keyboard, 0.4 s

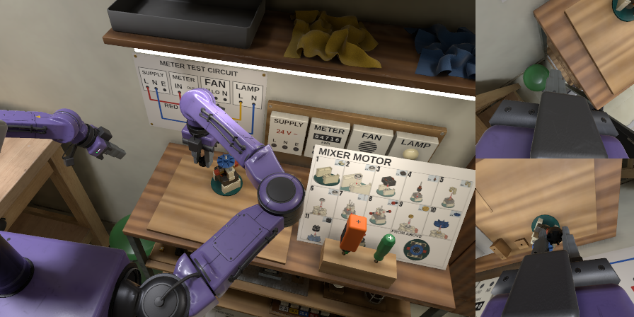R -99 772 687, 0 100 -1, -92 0 39, 29. L -372 820 755, 45 84 29, 53 0 -85, 0. Base. Camera 947, 0 74 67, 100 0 0

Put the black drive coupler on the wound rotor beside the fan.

R> d45 w27 q27 x29
